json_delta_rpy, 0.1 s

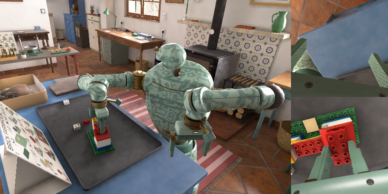R 542 -217 115, 1 1 -100, 59 81 1, 31. L 568 196 182, 1 0 -100, 53 -85 1, 110. Base. Camera 1105 281 664, -80 -39 -46, -46 89 4

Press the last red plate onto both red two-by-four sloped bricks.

{"right": {"position": {"x": -0.4, "y": 0.1, "z": -1.9}, "grip": 0.00}}
